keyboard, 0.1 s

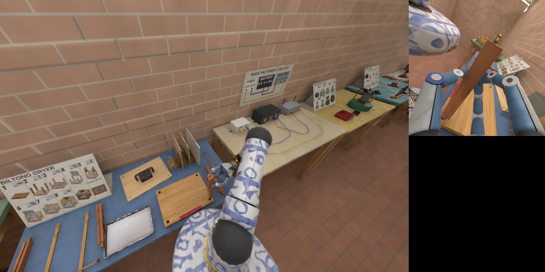R 33 673 382, -81 8 -58, -58 -1 81, 17, tips 0 -27 147, 8 9 141, -8 8 141. Base. Camera 1616, 0 67 74, 100 0 0

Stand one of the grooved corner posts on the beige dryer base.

> f1 x15
